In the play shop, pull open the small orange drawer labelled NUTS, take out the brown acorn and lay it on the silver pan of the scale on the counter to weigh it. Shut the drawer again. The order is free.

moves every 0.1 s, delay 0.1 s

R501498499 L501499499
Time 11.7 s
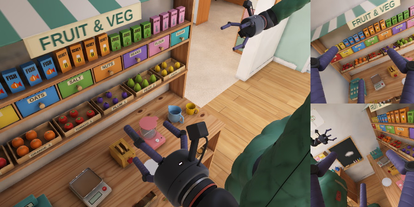C543 R580606461416507447446490584102e657539438 L495592322441507580580493559102e568515304

R500501499 L501501498
R500508499e500510501 L500508498e500509499
R500518498e500520501 L500518498e500519499
R501526498e500528501 L500527499e500528499
R501530499e500531501 L501531499e498531498
R501531499e499532502 L501532499e497531497
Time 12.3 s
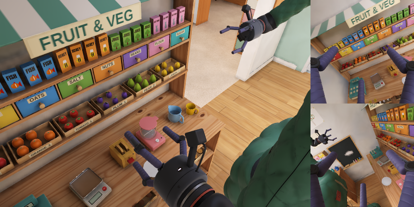C543 R580612461416507447446490584102e657544439 L495598321441507580580493559102e567520303

R501528499e499529502 L501528498e497528497
R500522498e500524500 L500522498e500523500
R500513499e500518498 L501513498e505518504
L501506499
hold
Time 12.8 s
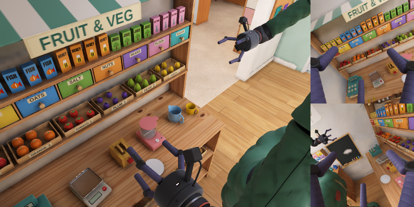C543 R580623461415507447447490584102e657555439 L495609321441507580580493559102e567531303

hold
hold
hold
hold
R501499498 L499501506499504499460
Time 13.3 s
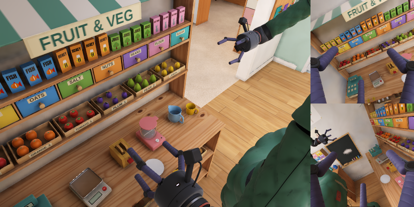C543 R580623461416507447447490584102e657556438 L495609322441507580580493559102e568532304

L498504515497508498460
L497507525495513497460
L496509532494515496500
L495511537492518496500
L494512540489519497460
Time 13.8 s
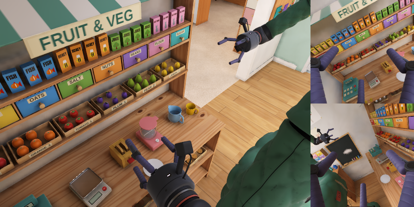C543 R580624461415507447447490584102e657556438 L494612329452513587587493549097e567533301

L494512541487519498462
L495512542486518499500
L495513542484517500500
L494514543483515502500
L493514544482514504500
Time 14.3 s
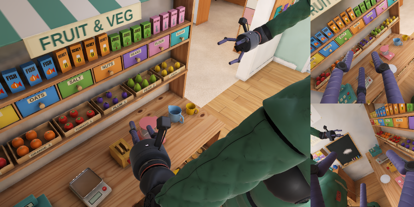C543 R580624461415507447447490584102e657556438 L491618347478531592597497525044e563534295

L492514545482513506500
L491514547481511507500
L491515548481509509500
L490514550482507512500
L489514551483506514500
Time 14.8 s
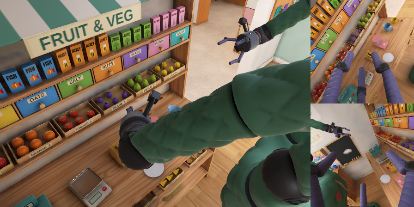C543 R580624461415507447447490584102e657556438 L487625367491554584600508505044e555535293

L488514553484504516500
L488515555485503518500
L487515557488501520500
L487516559490500522500
L486516561494498523500
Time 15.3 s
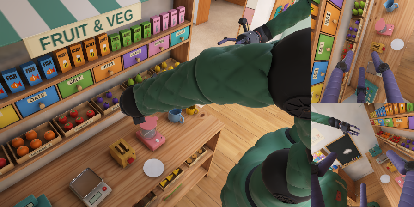C543 R580624461415507447447490584102e657556438 L481632391482570569595531494044e544537300

L487515561496498522500
L488513556499497521500
L489512551501498519500e499541536
L489511549504498518500e503545533
L487512554506498518500e502551538
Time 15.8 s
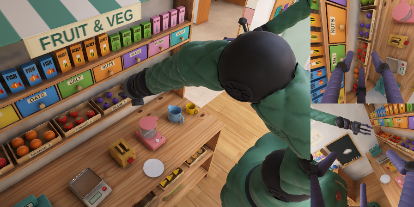C543 R580624461415507447447490584102e657556438 L475639416459565564581558493044e538548316

L485513558509497518500e501556542
L482513558511497517500
L479513554513497516500
L477512548513497514500
L476511541512497512500
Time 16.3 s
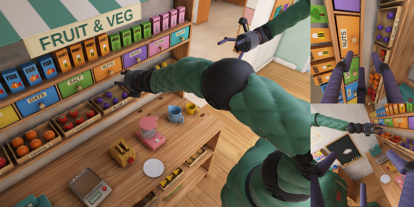C543 R580624461415507447447490584102e657556438 L467645440443546568565576503044e537569334

L476510534510498510500
L477508528508498508500
L479507522
L483506517
L486505512
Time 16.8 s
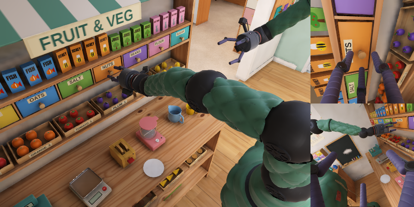C543 R580624461415507447447490584102e657556438 L457649456435528571553583516044e532585347

L490503507
L494501503
hold
hold
hold
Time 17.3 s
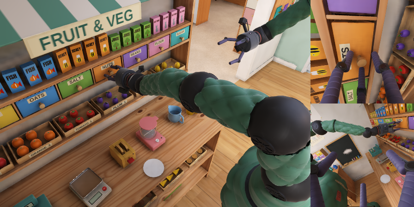C543 R580624461415507447447490584102e657556438 L453651460435527571553583516044e530588351

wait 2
L500497497
hold
L500497497
hold
L500498498
hold
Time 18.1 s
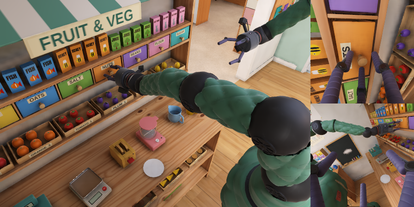C543 R580624461416507447447490584102e657556438 L453651460435527571553583516044e530588351

hold
L500498498500500500469
hold
hold
hold
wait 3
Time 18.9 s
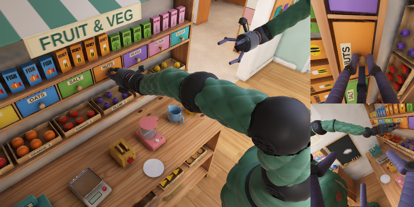C543 R580624461415507447447490584102e657556438 L454651460435527571553583516020e530588351

hold
L501498495
L505498491500500500490
L510498485
L515498479
L519498475
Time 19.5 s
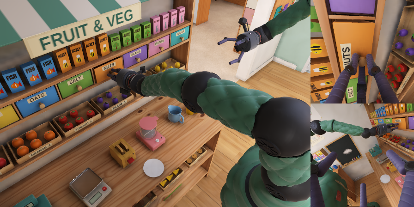C543 R580624462416507447446490584102e657556438 L456651457435527571553584516020e531587349

R500498498 L521498473
L521498473
L519498474
L517498477
L514498480
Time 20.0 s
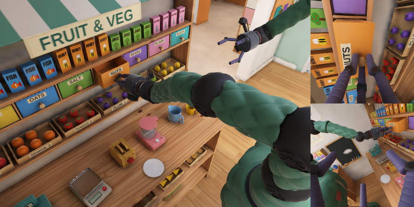C543 R580624461416507447446490584102e657556438 L465651447435527571553584516020e535582342

L511498484
L508498487
L505498491
L502498494
hold
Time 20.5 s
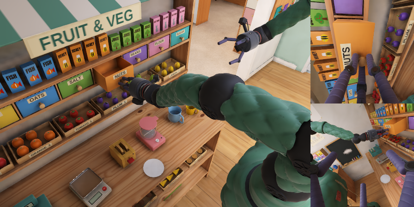C543 R580624461416507447446490584102e657556438 L469651442435527571553584516020e538579337

hold
L499498497500500500540
L499498497500500500540
L499498497500500500540
L499498497500500500540
L499498497500500500540
L501499498500500500540
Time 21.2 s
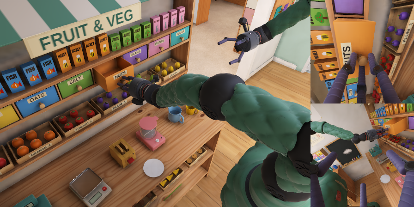C543 R580624461416507447447490584102e657556438 L469651442435527571553584516044e538579337

L501499499500500500528
hold
hold
hold
L501499497
L504498494500501498500
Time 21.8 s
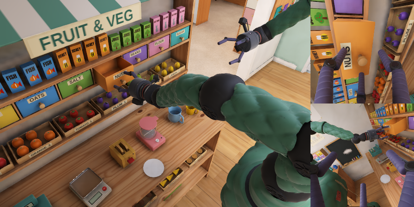C543 R580624461415507447447490584102e657556438 L469651442435527571553584516072e538579337

L508498490499502495500e499490494
L510496487498503491500e498482490
L512496486497504487500
L513495486496505484500
L514494485495505481500
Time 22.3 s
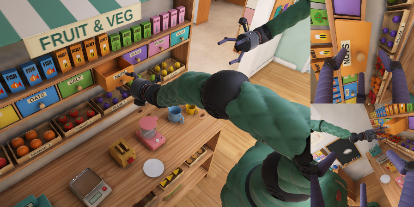C543 R580624461416507447446490584102e657556438 L473650438441536573562577512072e539572332

L513490486494505480500
L512486488493505479500
L509482492492504479500e494474493
L506480496491503478500e493479498
L503478500489501479500e493484504
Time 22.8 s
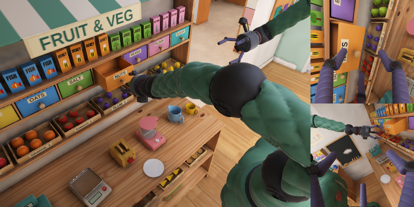C543 R580623461416507447446490584102e657556438 L478647434458555572581559502072e540565326

L501478501487500480500
L501477500486498482500
L501478500485496483500
L501478501484494485500
L499479503483493486500
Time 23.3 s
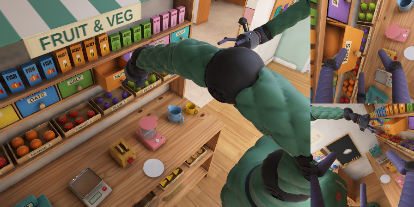C543 R580624461415507447447490584102e657556438 L479638435477576560594533495072e537559329

L497481505483491487500
L495484507483490489500
L493489509483489490500e486515543
L492494510483489491500
L492500510483489491500
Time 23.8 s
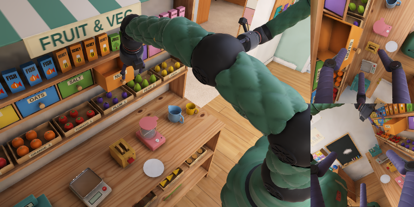C543 R580624461415507447447490584102e657556438 L477631438487592537599514502072e532559342

L492504509484489492500
L493506508485490494500
L494506506487491495500
L495506505490492496500
L496505503492494497500
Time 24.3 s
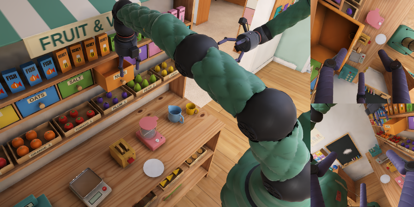C543 R580624462415507447447490584102e657556438 L474632442494599512599504515072e526570361

L497503501495496499500
hold
hold
L500498498500500500500
hold
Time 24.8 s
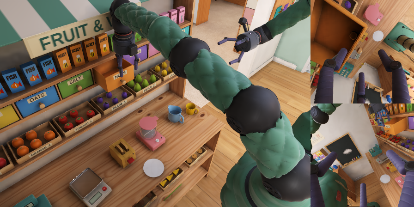C543 R580624461415507447447490584102e657556438 L472634444496600505598503521072e524575368

L500499498
L504501501
L511503507
L518509513
L521517516
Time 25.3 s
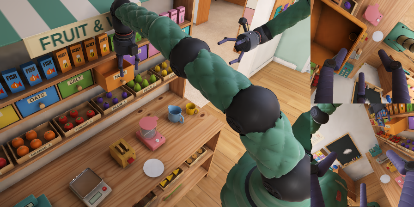C543 R580624461415507447447490584102e657556438 L473635445496600504598503521072e524575368

L518526513
L510532507500499499500
L504532502
L501530498
L500525498500500500500
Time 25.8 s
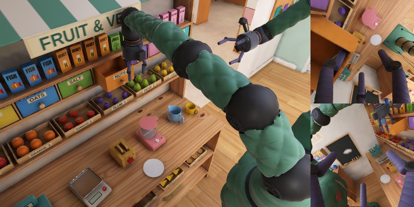C543 R580624462415507447447490584102e657556438 L480646450497600504598502522072e526579372

L500520498
L499514497
L496507494
L493502492
L492499491
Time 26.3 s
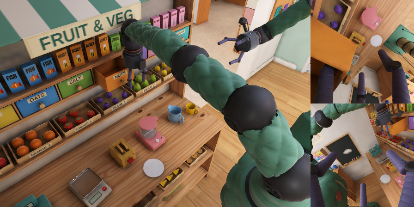C543 R580624462415507447447490584102e657556438 L479654450497600504598502522072e525582372

L492499491
L492498491
L492499490
L491498490
L492498490
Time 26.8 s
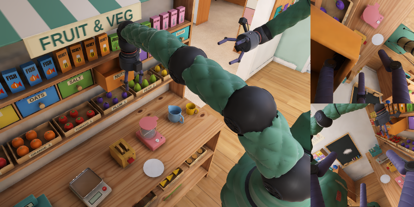C543 R580624461416507447447490584102e657556438 L476655447497600504598502522072e524582370

L492498491
L492498491
L491499490
L491499490
L492499490
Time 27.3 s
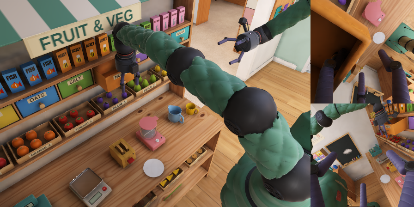C543 R580624461416507447447490584102e657556438 L472655443497600504598502522072e522581368

L492499491
L492498491
L492498491
L492498490
L492499490
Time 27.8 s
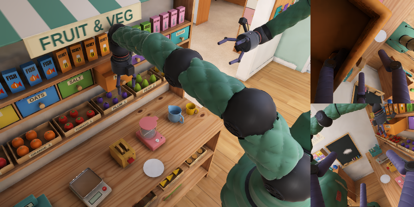C543 R580624461415507447447490584102e657556438 L468655440497600504598502522072e520581366

L492499490
L493499492
L496498495
hold
hold
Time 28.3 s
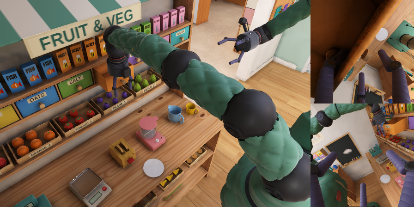C543 R580624461415507447447490584102e657556438 L465655437497600504598502522072e519581365

L497498496
L494497493500501500500
L492497491
L491498490
L491499491500501500500
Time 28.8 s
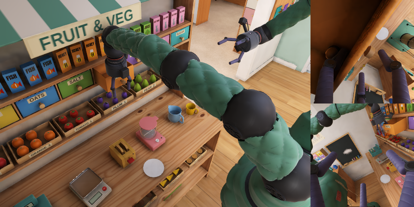C543 R580624461416507447447490584102e657556438 L464654436497600504598502521072e518581364

L490499492501502501500
L490500495503504503500
L489500498504506504500e499504496
L490501500505507504500e499505496
L491501502505507504500
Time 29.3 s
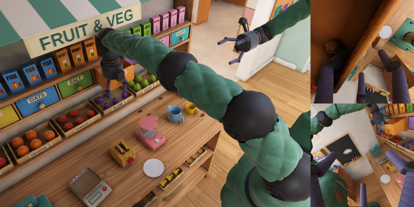C543 R580624461416507447447490584102e657556438 L459655434495600506598504517072e517581362

L492501504505508505500
L493501506505508505500
L494501506505509506500
L495501507506509506500
L496500507505508506500
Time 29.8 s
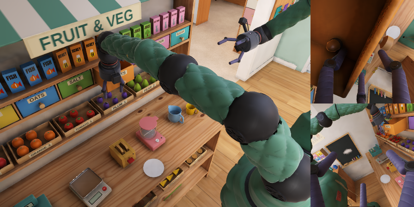C543 R580624461416507447447490584102e657556438 L455656436488598515599511504072e517581359

L497499507505507505500
L499493504
L501485501
L502475498
L503466496
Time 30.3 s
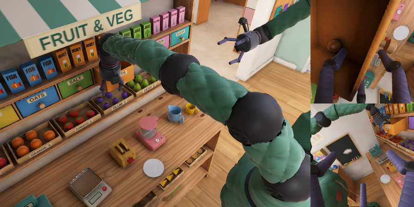C543 R580624461416507447447490584102e657556438 L454655439485597521599516498072e518580358

L502459496502499501500
L502455497503496502500
L503459498506493503500
L504465500508490503500
L506473503510489504500
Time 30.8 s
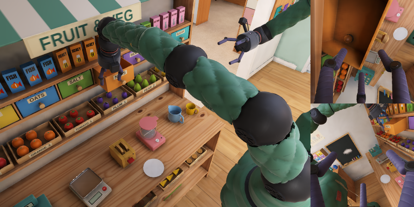C543 R580624461416507447446490584102e657556438 L455639438482595524598519502072e521572355

L508478506510489503500
L510483508508491503500
L511486508507493502500
L508491506
hold
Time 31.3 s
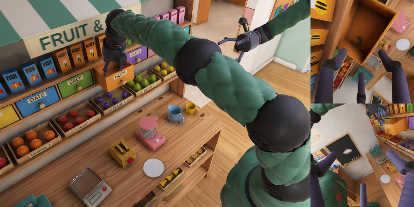C543 R580624461416507447446490584102e657556438 L458630441473591532596522519072e526566350

L501498499501499500500
hold
hold
hold
L500499499500500501460
L500499501499500501460
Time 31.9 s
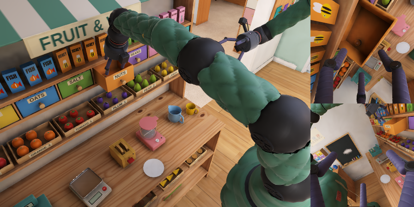C543 R580624461416507447447490584102e657556438 L459629442472590534595522521072e527566350

L499500502499499502460
L499501503498498502500
L499502503498498503462
L498501504498498504500
L498501504497497504500
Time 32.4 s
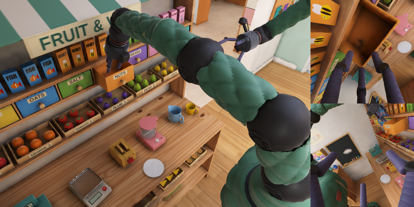C543 R580624461415507447447490584102e657556438 L459630444469590531594525522035e527567352

L497503505497497505500
L496505505496496506500
L495507506496496506500
L493513506497497505500
L490518506498498503500
